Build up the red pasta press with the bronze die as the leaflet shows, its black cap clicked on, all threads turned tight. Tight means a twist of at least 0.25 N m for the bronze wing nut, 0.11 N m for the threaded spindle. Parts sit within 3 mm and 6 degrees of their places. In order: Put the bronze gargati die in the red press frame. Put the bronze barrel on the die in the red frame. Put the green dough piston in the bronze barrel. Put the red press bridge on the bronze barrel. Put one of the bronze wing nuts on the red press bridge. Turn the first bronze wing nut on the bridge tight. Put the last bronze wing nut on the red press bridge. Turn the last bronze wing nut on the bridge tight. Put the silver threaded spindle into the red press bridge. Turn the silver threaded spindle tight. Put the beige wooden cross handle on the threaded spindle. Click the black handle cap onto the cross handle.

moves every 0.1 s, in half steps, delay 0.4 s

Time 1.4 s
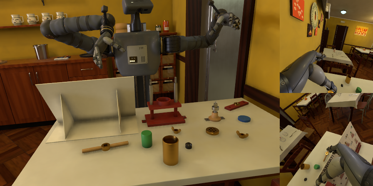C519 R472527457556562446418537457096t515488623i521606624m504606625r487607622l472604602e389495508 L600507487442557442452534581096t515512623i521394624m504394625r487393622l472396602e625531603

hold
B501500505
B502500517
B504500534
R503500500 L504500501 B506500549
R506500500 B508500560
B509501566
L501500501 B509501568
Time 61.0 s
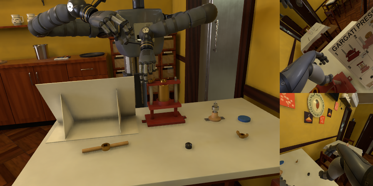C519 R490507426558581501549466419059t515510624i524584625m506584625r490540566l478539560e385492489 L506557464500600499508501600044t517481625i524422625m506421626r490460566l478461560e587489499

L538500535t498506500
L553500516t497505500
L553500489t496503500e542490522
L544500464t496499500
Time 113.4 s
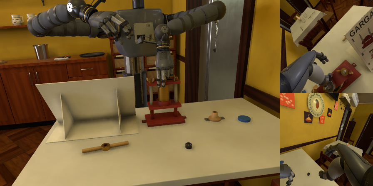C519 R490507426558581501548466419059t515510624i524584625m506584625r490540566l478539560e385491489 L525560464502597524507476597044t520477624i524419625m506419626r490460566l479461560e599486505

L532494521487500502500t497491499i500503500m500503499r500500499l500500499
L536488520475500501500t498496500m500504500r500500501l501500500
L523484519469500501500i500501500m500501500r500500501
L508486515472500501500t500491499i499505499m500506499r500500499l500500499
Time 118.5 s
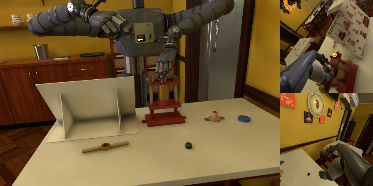C519 R491507426558581501549466419059t515510624i524584625m506584625r490540566l478539560e385491489 L529558473500600500556500583029t523476624i524431625m505433625r490458556l478459551e614479518

L500478500500498500500l500500503
L504456501500496503500r500500503l500500503
L523434499499488510500t499500500r500500502l500500502
L544420497499480516500t499501500i500499500m500499500r500500502
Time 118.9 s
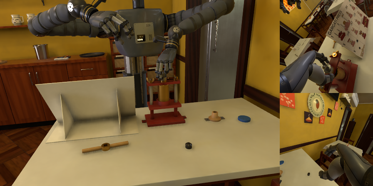C519 R491507426558581501549466419059t515510624i524584625m506584625r490540566l478539560e385491489 L529558473500600500556500583042t520482624i524425625m506425625r490459559l478460554e615479518

L565422494498476520500e552474580
L578430492497474524500r500500502l500500501
L582440494497472524500
L583448492495472523500
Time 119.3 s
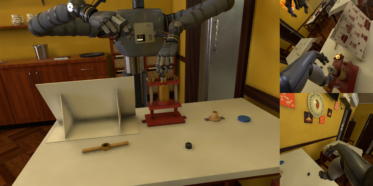C519 R490507426558581501549466419059t515510624i524584625m506584625r490540566l478539560e385491489 L532546473495600499551503586044t516483624i524424625m506424625r490460564l478460558e620473526

L582452491493472523500
L582456494491472522500e532518586
L583456495490472520500
L585454493490472520500
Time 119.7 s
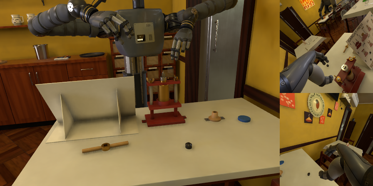C519 R491507426558581501549466419059t515510624i524584625m506584625r490540566l478539560e385491489 L546533471480598495533512594046t515483624i524423625m506423625r490460566l478460559e630473541

L586452492488472519500
L586452492487472518500
L578458495488476516500
L565464494489482512500
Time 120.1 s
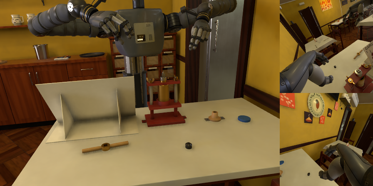C519 R491507426558581501549466419059t515510624i524584625m506584625r490540566l478539560e385491489 L566521469465592481507523597046t515484624i524423625m506423625r490460566l478460559e638479565

L546472494493488507500
L530482497496492504500
L515492498
hold
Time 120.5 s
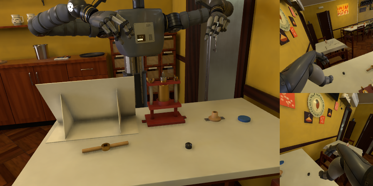C519 R491507426558581501549466419059t515510624i524584625m506584625r490540566l478539560e385491489 L582512467459585467487531594046t515484624i524423625m506423625r490460566l478460559e640483576

hold
hold
B500500498
B500500490
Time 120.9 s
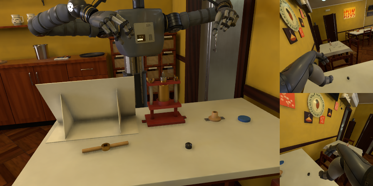C519 R491507426558581501549466419059t515510624i524584625m506584625r490540566l478539560e385491489 L590507466458582461479533592046t515484624i524423625m506423625r490460566l478460559e640484580

B500500478
R497500500 B500500466
R494500500 L496498499 B500500456
R494500500 L496498499 B500500447
L496500499 B500500439
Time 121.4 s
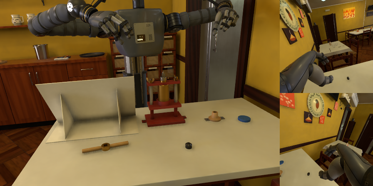C519 R488507427558582500547466418059t515510624i524584625m506584625r490540566l478539560e382491493 L588508464457582462481533592046t515484624i524423625m506423625r490460566l478460559e640484575

B500500432
B500500428
R497500500 B500500425
B500500423
